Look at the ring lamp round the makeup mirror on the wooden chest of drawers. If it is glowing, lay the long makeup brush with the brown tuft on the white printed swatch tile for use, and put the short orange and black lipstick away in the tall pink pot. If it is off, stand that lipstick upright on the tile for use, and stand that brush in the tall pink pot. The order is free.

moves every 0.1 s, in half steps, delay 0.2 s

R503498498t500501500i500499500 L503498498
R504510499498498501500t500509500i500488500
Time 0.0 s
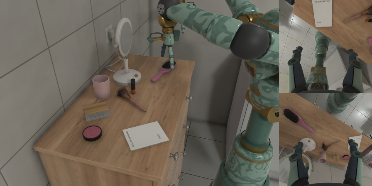C533 R537577495500600500522500402083t500451596i500549597e589536533 L518583427500600500478500597083t500550596i500451597e562550382

R504532502498496504500t500512500
R499552506493488511500t500511500i500489500
R495566509486478521500t500509499i500490499
R487572510481472528500t500507500i500489500
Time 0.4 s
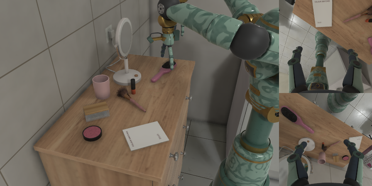C533 R537584496497600497527498404065t500461597i500537597e589542536 L518582427501600500478500597083t500550596i500451597e562550382

R481572505479468529500t500506500i500489500e517572528
R473568501479468529500t500505500i500495500
R467564503481468530500t500506500i500495500
R460562504481468530500t500507500 L505500496
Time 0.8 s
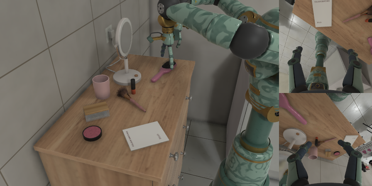C533 R531600497478595478549492413047t500469597i500527597e593557543 L518582427501600500478500597083t500550596i500451597e562550382

R451558505479468529500t500501500i500491499
R444552503479468529500t500516496i500471489
R442546500481468530500t500507499i500490498
R436542499482470529500t500501500i500506501
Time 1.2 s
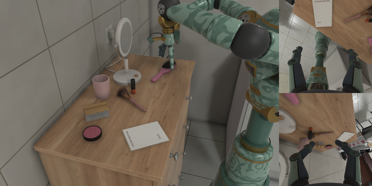C533 R520613498466584457571493430031t500476596i500517596e590564543 L518583427501600500478500597083t500550596i500451597e562550382

R428538498483472526500
R421536496488478520500
R418532493
R430524491500498503500
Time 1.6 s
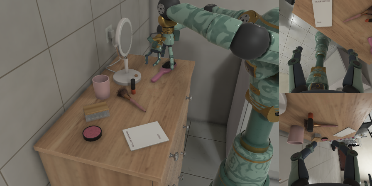C533 R503622498462570440584500446033t500477596i500521597e580581540 L518583427501600500478500597083t500550596i500451597e562550382

R448516492
R469512493
R486508495
R495504497
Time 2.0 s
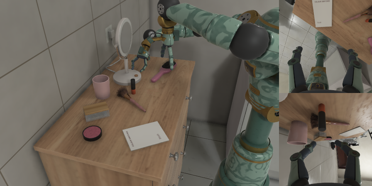C533 R490627496462569439585500447035t500477596i500523597e570592532 L518583427501600500478500597083t500550596i500451597e563550382

hold
hold
hold
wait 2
R507496499
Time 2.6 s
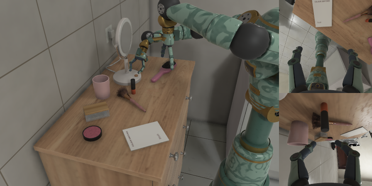C533 R489628496462570439585500447035t500477596i500523597e569592531 L518583427501600500478500597083t500550596i500451597e563550382

hold
R506496498
hold
hold
R499512493i500499500
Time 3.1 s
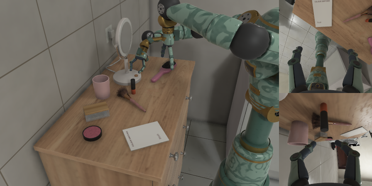C533 R489627496462570439585500447035t500477596i500523597e569592531 L518583427501600500478500597083t500550596i500451597e563550382

R495528491t500505499i500492499
R494536489499500498500t500501500i500499500
R495538487t500507499i500491498
R496532485t500499501i500503501
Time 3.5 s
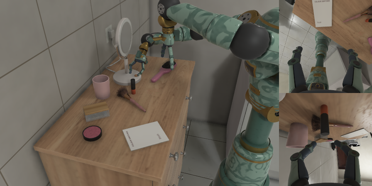C533 R488632495462569439585500447030t500479596i500520596e568594530 L518583427501600500478500597083t500550596i500451597e562550382

R499524488
R501516492i500505501
R501510494t500498500
R502504496
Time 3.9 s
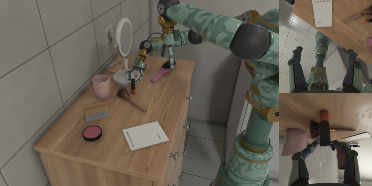C533 R487639493462569439585499447031t500479597i500521597e566598526 L518583427501600500478500597083t500550596i500451597e563550382

hold
hold
Rt500505500i500495500
hold
Rt500505500i500495500
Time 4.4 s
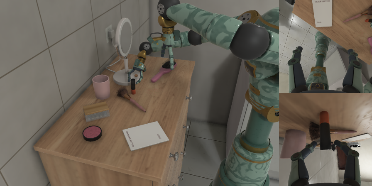C533 R486640492462569439585499447033t500478596i500522597e565599525 L518583427501600500478500597083t500550596i500451597e563550382

Rt500505500i500495500
Rt500505500i500495500
Rt500505500i500495500
Rt500505500i500494500
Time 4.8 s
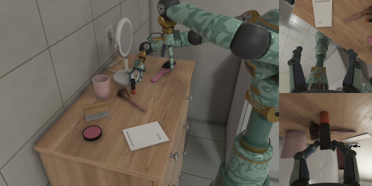C533 R486640492462569439585499447021t500484597i500516597e565599525 L518583427501600500478500597083t500550596i500451597e563550382

Rt500504499i500494498
Rt500508496i500487494
Rt500513494i500480490
Rt500513494i500481491
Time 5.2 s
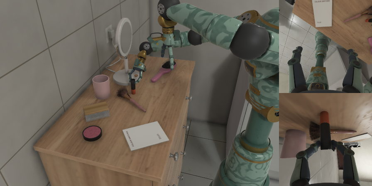C533 R486640492462569439585499447017t500486597i500514597e565599525 L518583427501600500478500597083t500550596i500451597e563550382

Rt500514494i500482492
hold
hold
R505480496501500502500
R507462492
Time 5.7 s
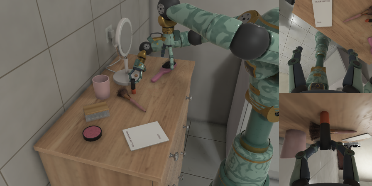C533 R486640492462569439585499447015t500487596i500513596e565599525 L518583427501600500478500597083t500550596i500451597e563550382

R511452471
R512448447
R515456425
R518468410
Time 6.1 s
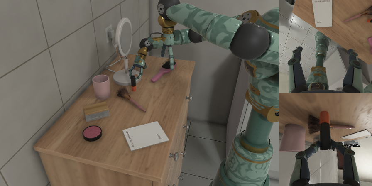C533 R488632488462570439585500447015t500487596i500513596e566595528 L518583427501600500478500597083t500550596i500451597e563550382

R518478402500492500500
R518484402500484500500
R519488401500478500500
R519490401500472500500
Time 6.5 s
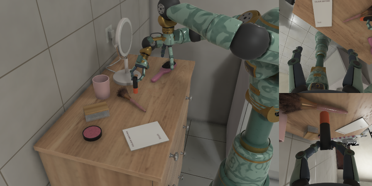C533 R491626468464570438587500450015t500487596i500513596e562596523 L518583427501600500478500597083t500550596i500451597e563550382

R519494401500470500500
R518496402500470500500
R518500402500472500500
R518502402498472501500
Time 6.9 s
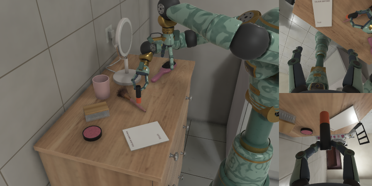C533 R494624447478570432595500470015t500487596i500513596e554599512 L518583427501600500478500597083t500550596i500451597e562550382

R519508407500472500500
R518512415501476502500
R514516436501484502500
R509518460500492500500
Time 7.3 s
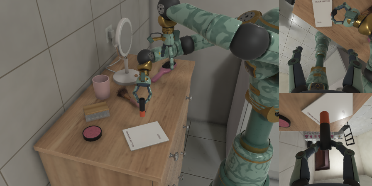C533 R497626428492569429599500488015t500487596i500513596e549600500 L518583427501600500478500597083t500550596i500451597e563550382

R507516479
R504512492
hold
R504500499
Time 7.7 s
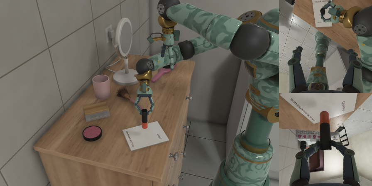C533 R499630418497570428600500496015t500487596i500513596e547602492 L518583426501600500478500597083t500550596i500451597e563550382

hold
hold
R503512500
R503524500498500501500
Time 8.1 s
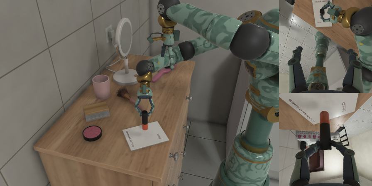C533 R499631418497570428600500496015t500487596i500513596e547602492 L518583427501600500478500597083t500550596i500451597e563550382

R503526500
R503522500
R503516500
R504510499
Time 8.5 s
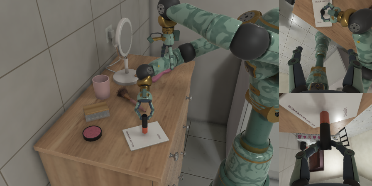C533 R499636418497569428600500496015t500487596i500513596e548604491 L518583427501600500478500597083t500550596i500451597e562550382

R504504499
hold
hold
R503498498t500510496i500487495
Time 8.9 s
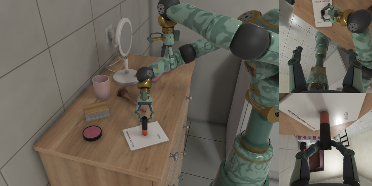C533 R499638418497569428600500496015t500487596i500513596e548605491 L518583427501600500478500597083t500550596i500451597e562550382

R505498496t500504499i500495499
R506498498502500499500t500499500i500501500
Rt500497500i500503500
R502490503t500495500i500504500
R503480508t500490500i500510500
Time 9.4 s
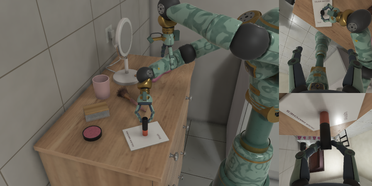C533 R499638418497570428600500496019t500485597i500515597e548605490 L518583427501600500478500597083t500550596i500451597e562550382

R502468516t500492500i500508500
R501458527501498502500
R494456551511492504500i500502500
R487460571521486507500
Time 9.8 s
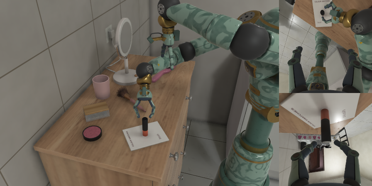C533 R499633421498570428600500496034t500477597i500522597e548604493 L518583427501600500478500597083t500550596i500451597e562550382

R482472575530478509500
R481488573538474513500
R481498570541472514500
R481504570543472512500
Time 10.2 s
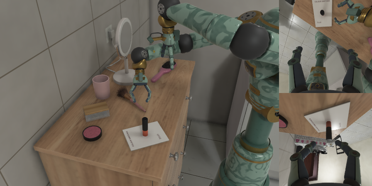C533 R494626438502584445599506513036t500476596i500523597e545594499 L518583427501600500478500597083t500550596i500451597e562550382

R481508570544472514500
R482512568542472515500
R482514568541472514500
R482518568541472514500
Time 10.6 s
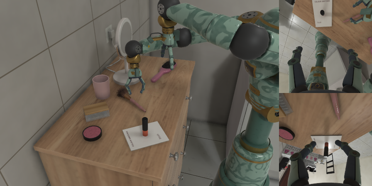C533 R489629454501597475593508536036t500476596i500523597e543588498 L518583427501600500478500597083t500550596i500451597e562550382

R482522565541472514500
R482524562538474513500
R487526551529482511500
R491528540518488506500
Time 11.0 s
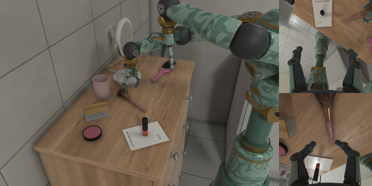C533 R484634470493600505582503557036t500476596i500523597e543586498 L518583427501600500478500597083t500550596i500451597e563550382

R496522524510494503500
R501514507504498502500
R503508500
hold
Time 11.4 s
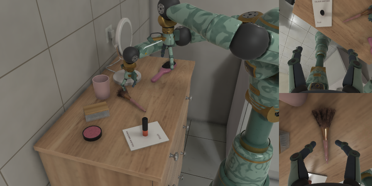C533 R482639476490598514579500562036t500476596i500523597e543588498 L518583427501600500478500597083t500550596i500451597e563550382

hold
hold
R503518498t500503499i500496499
R502540499t500508499i500489498
R503546500t500503500i500496500
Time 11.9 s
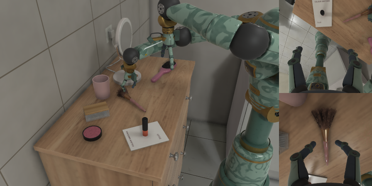C533 R482640476489598514579500562036t500476596i500523597e543588498 L518583427501600500478500597083t500550596i500451597e563550382

R503542500t500507499i500490498
R503528500t500498501i500503501
R504516499
R504506499
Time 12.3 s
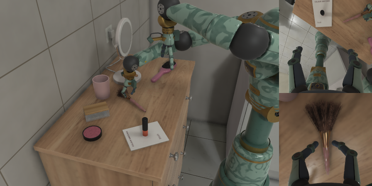C533 R481649477489599514579500562024t500481596i500517596e543592494 L518583427501600500478500597083t500550596i500451597e563550382

R504500499
hold
Ri500501500
Rt500506500i500495500
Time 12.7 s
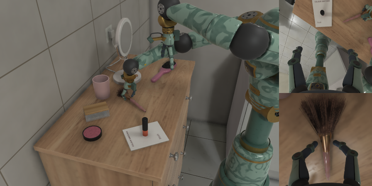C533 R481652477489598514579500562029t500480597i500519597e544593493 L518583427501600500478500597083t500550596i500451597e563550382

hold
Rt500506500
Rt500506500i500495500
Rt500506500i500495500
Rt500502500i500497500
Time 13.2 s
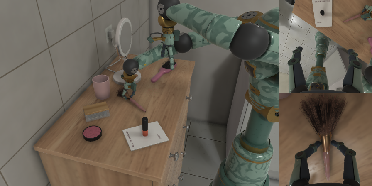C533 R481652477489598514579500562018t500486597i500515597e544593493 L518583427501600500478500597083t500550596i500451597e563550382

Rt500505497i500492497
Rt500509495i500485493
Rt500513494i500480491
Ri500482492
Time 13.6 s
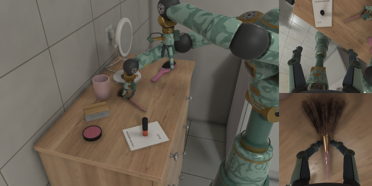C533 R481652477489598514579500562016t500487597i500514597e544593493 L518583427501600500478500597083t500550596i500451597e563550382

hold
hold
R504478499
R504456502500498503500
R501434504499488511500
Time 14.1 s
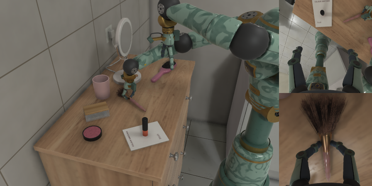C533 R481652477489598514579500562014t500488596i500513596e544593493 L518583427501600500478500597083t500550596i500451597e563550382

R498418507499476518500
R496420508500466526500
R496430508502462532500
R495434506504462535500
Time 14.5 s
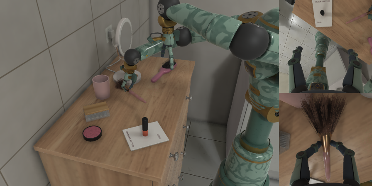C533 R480639478481597512572506569014t500488596i500513596e545588502 L518583427501600500478500597083t500550596i500451597e563550382

R492434506506462533500
R492436506507462535500
R492438506510464535500
R491438505513466536500
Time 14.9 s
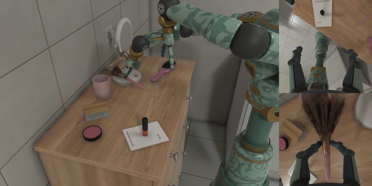C533 R477622480452587504542520589014t500488596i500513596e551582516 L518583427501600500478500597083t500550596i500451597e563550382

R488438504514468537500
R488438504515470539500
R488438504517470538500
R484438502520472538500
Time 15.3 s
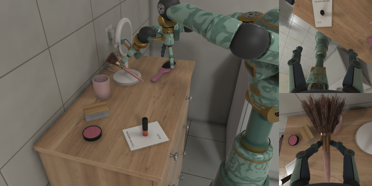C533 R474609481429570496512518598014t500488596i500513596e555579522 L518583427501600500478500597083t500550596i500451597e563550382

R483440501521474540500
R480442498521476540500
R476444496522480541500
R470450491523482543500
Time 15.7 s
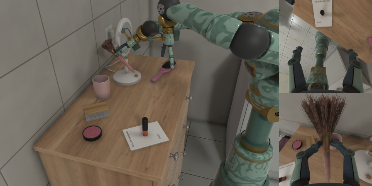C533 R470597482415551489490505599014t500488596i500513596e557578525 L518583427501600500478500597083t500550596i500451597e563550382

R465460484524484540500
R472482481519488531500
R483498475513492523500e484528477
R487504477510494520500e488566469
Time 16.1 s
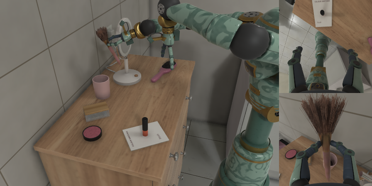C533 R462586480405525482478482596014t500488596i500513596e556578523 L518583427501600500478500597083t500550596i500451597e563550382

R490506480511494517500e492598453
R489514489511496517500e496610437
R487526490512498521500e504616414
R489542489514498527500e509600407
